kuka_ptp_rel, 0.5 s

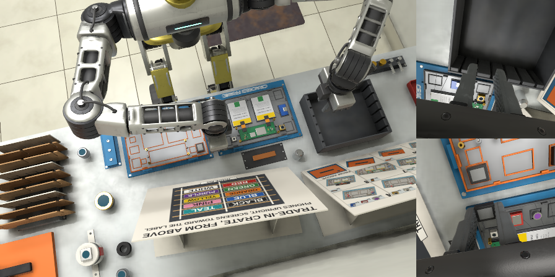R joints 104 15 -98 99 -77 84 -7, 394 0 43, 0 0 -100, -100 1 0, 25. L joints 126 70 -114 112 -75 95 -50, 381 325 96, 0 0 -100, 100 -1 0, 24. Torso joints 228. Base. Camera 668 -67 989, -29 5 -96, 25 97 -2

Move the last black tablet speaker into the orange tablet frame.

R: PTP_REL {A1 1.72, A2 19.07, A3 -2.21, A4 11.90, A5 -1.19, A6 0.59, A7 -7.25}
R: GRIP(21.3)
